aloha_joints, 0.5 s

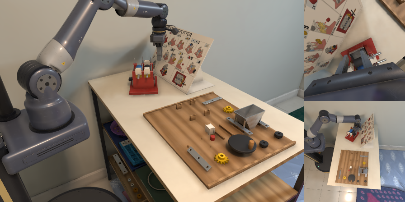R joints -5 55 47 0 78 55, 660 57 1018, 0 0 -100, -76 -64 0, 38. Torso joints 550. Base. Camera -95 -792 1423, 54 67 -51, 76 -65 -3
[-0.094, 0.954, 0.824, 0.002, 1.365, 0.964, 0.34, 0.550, 0.000, 0.000, 0.000]

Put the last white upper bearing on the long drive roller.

[0.134, 0.972, 0.872, -0.003, 1.294, 1.046, 0.34, 0.550, 0.000, 0.000, 0.000]
